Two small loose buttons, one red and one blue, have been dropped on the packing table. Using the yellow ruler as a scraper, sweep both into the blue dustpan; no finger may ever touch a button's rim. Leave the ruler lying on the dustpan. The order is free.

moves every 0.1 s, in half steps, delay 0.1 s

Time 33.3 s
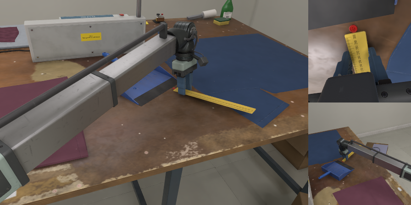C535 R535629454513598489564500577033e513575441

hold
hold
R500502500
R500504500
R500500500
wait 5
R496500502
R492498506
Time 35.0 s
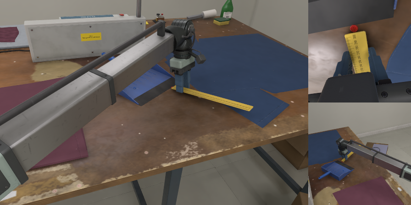C535 R533627456513599489564500577033e511573442

R490494508
R487496511
R483496513
R481498515
R487496513
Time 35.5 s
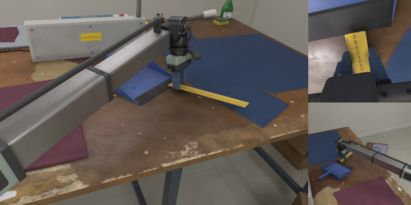C535 R530625459513599489564500577033e509572444

R504496498
R521498483
R527508477
R523516481
R511514489
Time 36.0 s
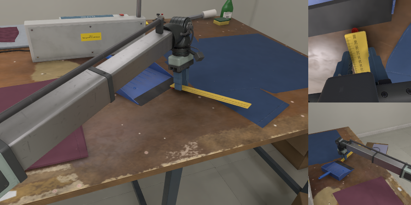C535 R533627456513599489564500577033e511573442

R504506498
hold
hold
R504500496
R506500494
R506504494
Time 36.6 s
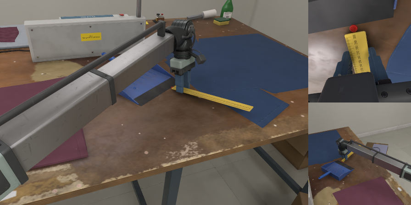C535 R534627455513599489564500577033e512574441

R502508500
R490506508
R475500521
R458494534
R446490545
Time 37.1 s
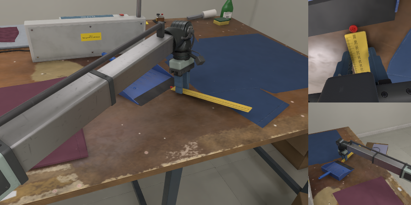C535 R531628458513599489564500577033e508574444

R438488549
R442490547
R481494515
R517494485
R525496479
